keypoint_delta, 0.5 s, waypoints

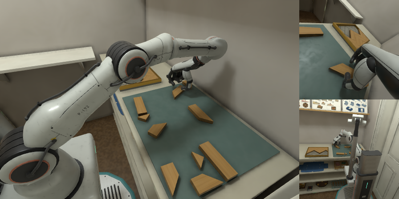R 167 443 688, 0 100 0, -71 0 71, 26, tips 23 33 155, 23 100 156, 9 62 105, -14 57 94, -30 55 85. Base. Camera 1326, 0 61 79, 100 0 0

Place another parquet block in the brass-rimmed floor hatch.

R500508496499500505501500494t500500500i500500500m500501500r500500500l501500500 B500500500
